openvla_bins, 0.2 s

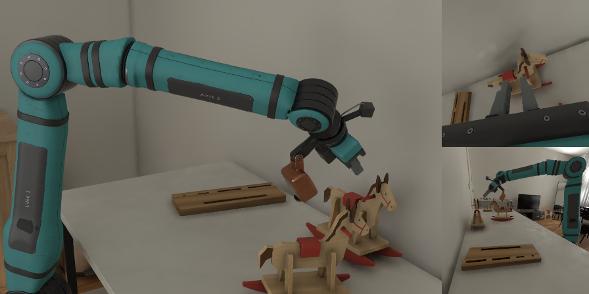R 290 41 1174, 51 54 67, 44 51 -74, 19. Camera 1410, 0 -95 -30

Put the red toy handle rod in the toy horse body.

123 117 120 128 128 128 43
